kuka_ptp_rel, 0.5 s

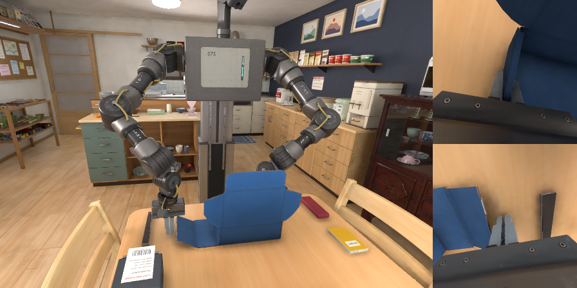R joints 56 29 -100 76 -56 -22 127, 462 -249 736, 0 0 -100, 9 -100 0, 4. L joints 48 24 -106 88 -25 -59 128, 464 148 732, 48 2 -88, 3 -100 0, 9. Torso joints 861. Base. Camera 1139 -186 1290, -94 14 -31, 14 99 2

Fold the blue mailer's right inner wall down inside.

R: PTP_REL {A1 -1.01, A2 1.28, A3 0.79, A4 0.40, A5 2.72, A6 0.92, A7 -0.97}
R: GRIP(6.8)
L: PTP_REL {A1 -0.01, A2 -0.02, A3 0.05, A4 0.01, A5 -0.07, A6 -0.05, A7 0.02}
L: GRIP(0.0)
